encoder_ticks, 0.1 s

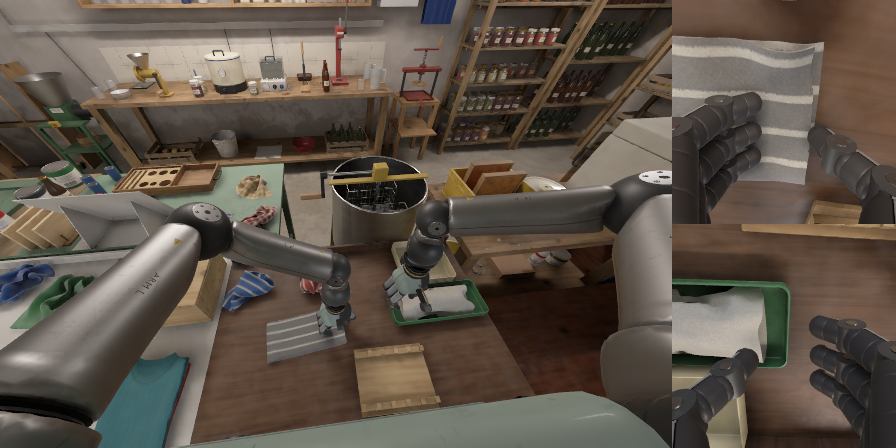R joints 92 50 -114 121 -70 -10 63, 409 -239 150, -1 -1 -100, -11 99 -1, 38, tips 0 -28 145, 23 27 147, 0 27 147, -23 27 147. L joints 81 -3 -125 89 -55 -9 -82, 399 -39 19, 0 0 -100, 10 -99 0, 34, tips 0 27 145, 23 -24 146, 0 -24 146, -23 -24 146. Torso joints 850. Base. Camera 134 -11 777, 68 -7 -73, -11 -99 0
3098,2611,747,3428,1247,1935,2768,38,0,-28,145,23,27,147,0,27,147,-23,27,147,2965,2019,630,3060,1419,1948,1109,34,0,27,145,23,-24,146,0,-24,146,-23,-24,146,850,0,0,2048

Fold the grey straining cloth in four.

3099,2611,747,3428,1246,1935,2768,37,0,-28,145,23,27,147,0,26,147,-23,26,147,2964,2025,628,3063,1425,1945,1106,30,0,24,145,23,-22,146,0,-22,146,-23,-22,146,850,0,0,2048
